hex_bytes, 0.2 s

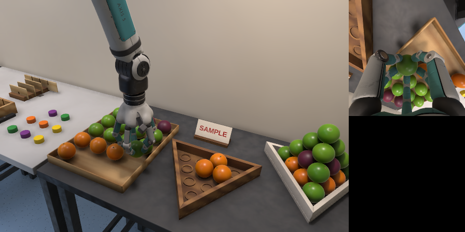R -98 470 647, 0 100 0, -82 0 58, 45, tips 0 -30 146, 29 -9 147, 18 26 146, -18 25 146, -29 -9 146. Base. Camera 1404, 2 49 87, 100 -4 0

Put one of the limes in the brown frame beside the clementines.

7426916C1800800800CF1800800800800800800800800800800800800800800800800800800
